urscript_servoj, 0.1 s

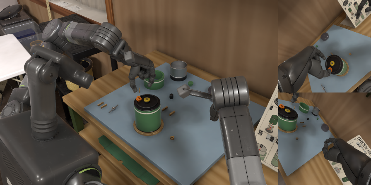R joints 135 70 -84 111 -76 84 -162, 449 -280 186, -1 0 -100, 88 47 -1, 0, tips 33 78 95, 29 109 121, 5 40 64, -10 38 59, -22 37 54. L joints 135 26 -78 109 92 -92 75, 432 12 199, -4 -2 -100, -98 21 3, 27, tips 15 -16 125, 15 -72 126, 6 -44 74, -10 -41 66, -22 -39 59. Torso joints 149. Base. Camera -84 -587 745, 52 62 -59, 74 -67 -6
servoj([2.3603, 1.2264, -1.4644, 1.9440, -1.3183, 1.4724, -2.8292]) # right
rq_move(255) # right
set_thumb([0.033, 0.078, 0.095]) # right
set_index([0.029, 0.109, 0.121]) # right
set_middle([0.005, 0.040, 0.064]) # right
set_ring([-0.010, 0.038, 0.059]) # right
set_little([-0.022, 0.037, 0.054]) # right
servoj([2.3498, 0.4479, -1.3687, 1.9083, 1.6137, -1.6118, 1.3033]) # left
rq_move(184) # left
set_thumb([0.015, -0.016, 0.125]) # left
set_index([0.015, -0.072, 0.126]) # left
set_middle([0.006, -0.044, 0.074]) # left
set_ring([-0.010, -0.041, 0.066]) # left
set_little([-0.022, -0.039, 0.059]) # left
set_torso([0.149])
set_base([0.000, 0.000, 0.0000])

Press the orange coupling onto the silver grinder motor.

set_thumb([0.033, 0.078, 0.094]) # right
set_index([0.029, 0.110, 0.121]) # right
set_ring([-0.010, 0.037, 0.059]) # right
set_little([-0.022, 0.038, 0.055]) # right
servoj([2.3757, 0.4273, -1.3927, 1.9150, 1.6084, -1.6616, 1.4200]) # left
rq_move(213) # left
set_thumb([0.015, -0.025, 0.125]) # left
set_index([0.015, -0.066, 0.126]) # left
set_middle([0.006, -0.043, 0.075]) # left
set_little([-0.021, -0.039, 0.059]) # left
set_base([0.000, 0.000, -0.0004])
